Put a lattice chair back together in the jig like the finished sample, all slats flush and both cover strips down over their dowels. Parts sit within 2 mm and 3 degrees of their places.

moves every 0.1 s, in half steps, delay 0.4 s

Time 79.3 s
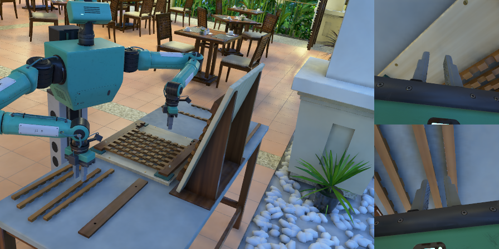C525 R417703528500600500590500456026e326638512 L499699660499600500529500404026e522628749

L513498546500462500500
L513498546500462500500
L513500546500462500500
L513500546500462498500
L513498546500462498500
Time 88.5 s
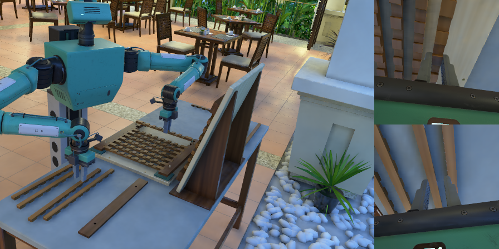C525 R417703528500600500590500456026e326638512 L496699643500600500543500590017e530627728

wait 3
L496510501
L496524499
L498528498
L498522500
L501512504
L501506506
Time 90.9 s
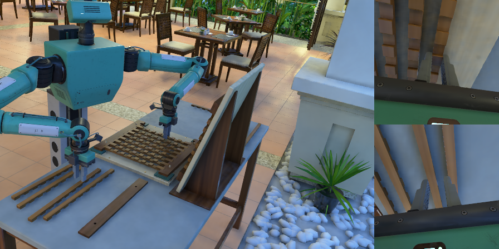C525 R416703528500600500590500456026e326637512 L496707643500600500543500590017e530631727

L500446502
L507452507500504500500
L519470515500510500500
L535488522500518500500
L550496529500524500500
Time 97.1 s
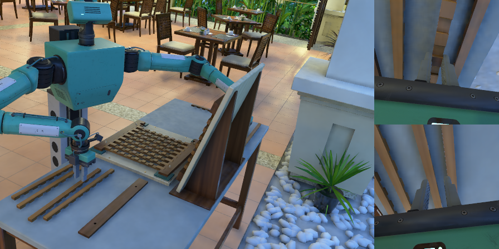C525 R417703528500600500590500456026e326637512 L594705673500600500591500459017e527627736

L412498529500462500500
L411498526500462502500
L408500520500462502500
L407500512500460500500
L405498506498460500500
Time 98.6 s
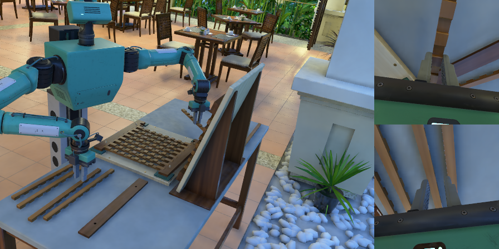C525 R417703528500600500590500456026e326638512 L531698677501600500586499551017e511627765

L430498442500462500500
L439500447500466502500
L448500453498470502500
L461500465498476500500
L471498475500484500500e521494459
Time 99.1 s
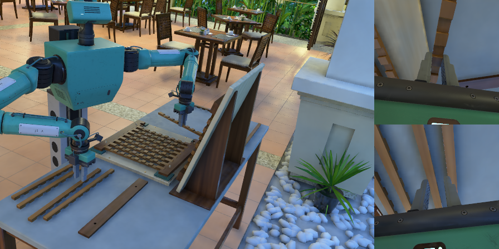C525 R417703528500600500590500456026e326638512 L511698663500600501563499577017e520626752

L481498485500490500500
L488498490
hold
hold
hold
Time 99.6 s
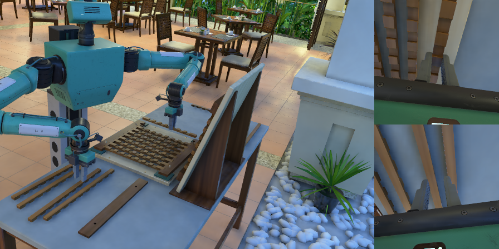C525 R417703528500600500590500456026e326638512 L501698653500600501545499589017e526626740

hold
hold
L500500502
hold
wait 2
R513506493 L496512501500498500500
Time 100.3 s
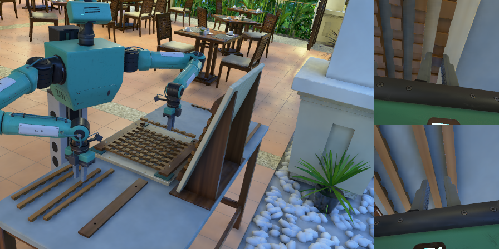C525 R417703528500600500590500456026e326638512 L500699652500600500544500590017e526626740

R528512486 L496524501
R534522485 L496530501
R528526486 L498524500
R515530493 L498512502
R506528499 L499504506
R500518502 L499502506
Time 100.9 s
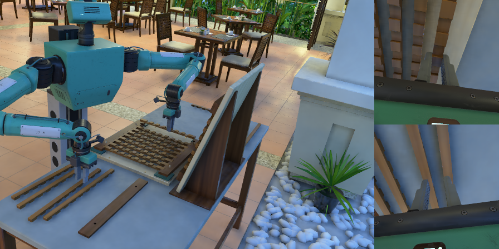C525 R420705526500600500590500456026e330640511 L500702652500600501543500590017e526628739

R498504500500500500482 L501504504
R498498500 L502504502
L502504498
L502506498
L500506500
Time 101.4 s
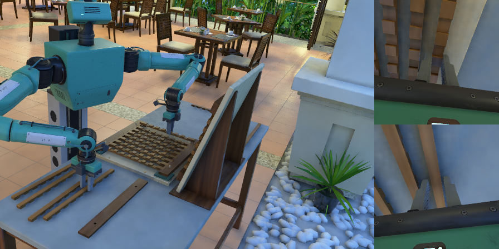C525 R424711525500600500590500456026e333642511 L500705653500600500543500590017e526629739

L500504502
L500502502
hold
hold
L498504502
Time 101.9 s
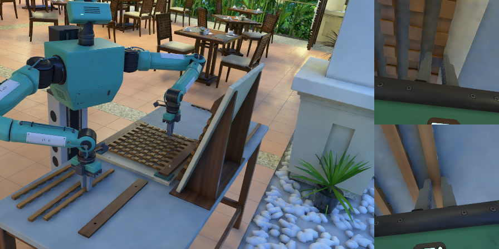C525 R424711525499600500590500456017e333642511 L500707652500600500543500590017e526630739

L498508502500500500510
L498506502500500500509
hold
L498498500
R498494500 L498494500
R498478500 L498470500
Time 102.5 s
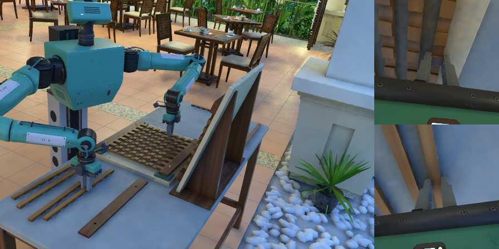C525 R424711525499600500590501456017e333642511 L500708653500600500543500590027e526630739

R501458504e499480496 L500446502
R509444513 L509450506500506500500
R519442523 L521470512500510500500
R536452538 L540488517500518500500
R549464552 L557496521500524500500
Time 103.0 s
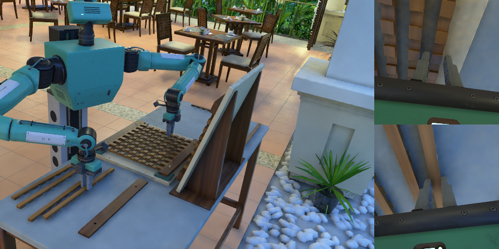C525 R424707525500600500590500456017e333640511 L500703652500600500543500590026e526628740

R564480565 L571500529500530500500
R572492576 L580498535500536500500
R577498581e609512503 L587498538500538500500e483492536
R577498583e612504509 L589498538500540498500
R577498581500500498500 L587498536500540498500
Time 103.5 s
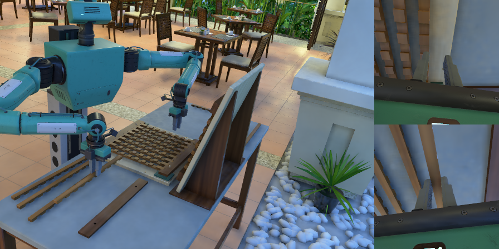C525 R434697535499600500590501456017e345639510 L512699657500600500559500581026e522627748

R575498581 L585498536500538498500
R575500579 L584498534500538500500
R577498579 L587498536500538500500
R577498579 L586498534502540498500
R575498579 L586496534502540498500
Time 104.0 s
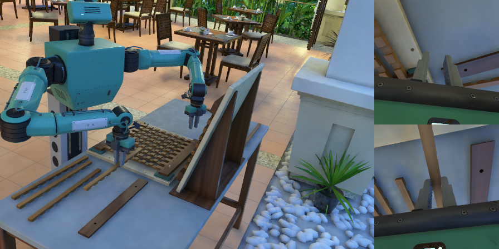C525 R455697556499600499590500456017e373641512 L535699666500600500583500556026e517626756

R575498581e600502552 L586496534500540498500
R577498579e597496556 L585496536500538498500
R575498579 L584496534500538498500
R575498579 L584496534500538500500
R575498579 L586498534502540500500e517496474
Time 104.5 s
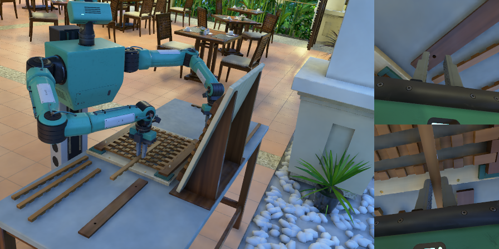C525 R475697577499600499590500456017e400644523 L558699676499600500597501524026e517626757

R574498577 L586496534502540498500e519496470
R567498570 L586496534500540498500e520498466
R557498560 L582498535500538500500e521502461
R542494547 L573504530500534498500e523504459
R529494533 L562512525502530498500
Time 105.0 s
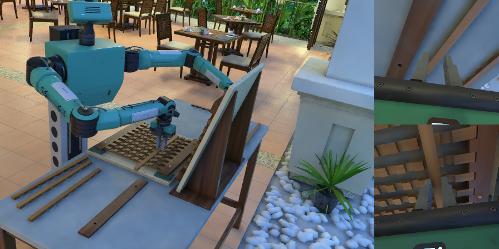C525 R496697598499600499590500456017e422643541 L581699685499600500599501489026e520626753

R516494519 L549516521502522498500
R508496511 L535516513500516498500
L520512508500510498500
L509506504
L502500502502502500500
